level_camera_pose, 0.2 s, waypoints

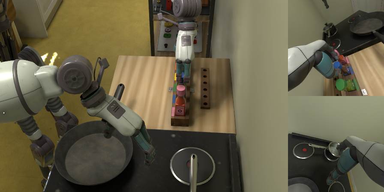R -84 760 571, 0 100 0, 83 0 -55, 119, tips 21 -14 152, 30 130 154, 6 130 155. L 97 891 999, -1 100 1, -2 -1 100, 36, tips 22 -30 153, 34 -86 154, 9 -86 154. Base. Camera 1084, -4 71 70, 100 5 0
R479690393500600500583500445119t500500500i500500500m500500500 L524723500499600501498499600036t500500500i500500500m500500500 B500500500

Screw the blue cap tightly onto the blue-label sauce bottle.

L524723500499600500476500597036m500501500
